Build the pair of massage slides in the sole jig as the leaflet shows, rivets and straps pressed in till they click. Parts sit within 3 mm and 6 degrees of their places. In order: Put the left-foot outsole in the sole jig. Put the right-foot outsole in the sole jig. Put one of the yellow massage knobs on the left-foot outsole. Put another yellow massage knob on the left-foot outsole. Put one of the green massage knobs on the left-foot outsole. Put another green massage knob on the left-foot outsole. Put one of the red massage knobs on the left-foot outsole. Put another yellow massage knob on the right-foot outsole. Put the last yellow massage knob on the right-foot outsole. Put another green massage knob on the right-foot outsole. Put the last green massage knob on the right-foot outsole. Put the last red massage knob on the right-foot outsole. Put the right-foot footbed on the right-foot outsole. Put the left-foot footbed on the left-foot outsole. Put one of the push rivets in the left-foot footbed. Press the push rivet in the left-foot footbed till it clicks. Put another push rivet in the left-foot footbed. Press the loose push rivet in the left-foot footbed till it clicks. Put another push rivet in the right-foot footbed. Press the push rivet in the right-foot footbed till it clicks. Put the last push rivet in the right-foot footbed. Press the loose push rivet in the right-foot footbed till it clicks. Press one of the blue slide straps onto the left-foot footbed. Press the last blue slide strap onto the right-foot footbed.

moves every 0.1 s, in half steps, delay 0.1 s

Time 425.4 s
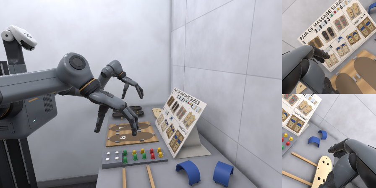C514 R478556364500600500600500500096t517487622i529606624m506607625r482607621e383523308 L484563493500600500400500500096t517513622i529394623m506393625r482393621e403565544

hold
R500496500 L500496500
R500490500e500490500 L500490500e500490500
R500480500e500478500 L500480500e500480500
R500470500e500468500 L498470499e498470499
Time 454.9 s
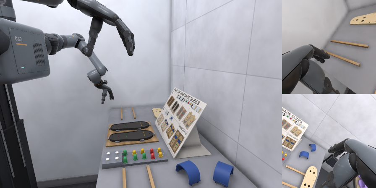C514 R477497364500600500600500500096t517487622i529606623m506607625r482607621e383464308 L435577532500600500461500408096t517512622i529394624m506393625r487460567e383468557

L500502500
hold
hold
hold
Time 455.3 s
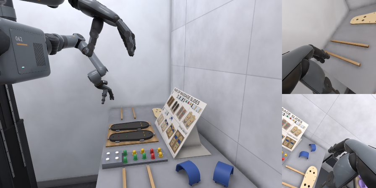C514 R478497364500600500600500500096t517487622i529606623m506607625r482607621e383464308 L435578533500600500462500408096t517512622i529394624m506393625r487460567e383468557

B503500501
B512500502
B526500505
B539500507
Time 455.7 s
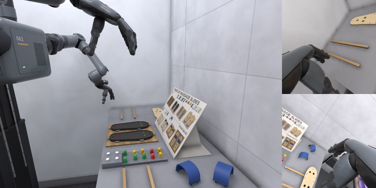C514 R480496365500600500600500500096t517487622i529606623m506607625r482607621e385464308 L437578533501600500462500408096t517512622i529394624m506393625r487460567e385469557

L513504501 B548500509
B555501511
B560501512
B561501510
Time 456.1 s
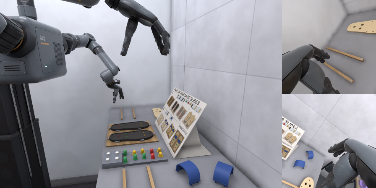C514 R502497368500600500600500502096t517487622i529606623m506607625r482607621e408464309 L454578535500600500464500407096t517512622i529394624m506393625r487460567e402468559

L497500501500502500500 B558500508
B551500509
B543500509
B532500507
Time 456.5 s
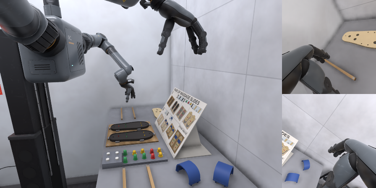C514 R530498373499600500600501505096t517487622i529606623m506607625r482607621e437464312 L477578539500600500466500406096t517512622i529394624m506393625r487460567e424468561

B520500504
B507500504
B500500514
B499500531
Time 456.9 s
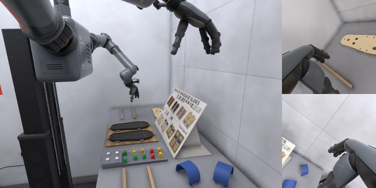C514 R541498377499600500600501507096t517487622i529606623m506607625r482607621e449464313 L484579542500600500468500405096t517512622i529394624m506393625r487460567e431468562

R497498503 L496498500 B500500548
B500500555
L504504506 B500500550
B500500535
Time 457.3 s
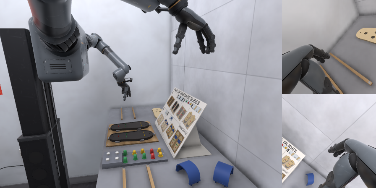C514 R546497397499600500598500521096t517487622i529606623m506607625r482607621e464464320 L468578552500600500482500402096t517512622i529394624m506393625r487460567e414468564

B500500516
R496498489 L499496493
hold
hold
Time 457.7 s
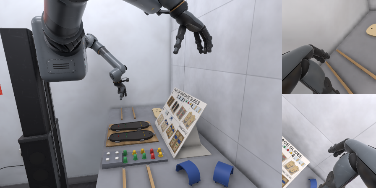C514 R548497404500600500597500526096t517487622i529606623m506607625r482607621e472464324 L461578555500600500487500401096t517512622i529394624m506393625r487460567e405468565

hold
hold
hold
hold
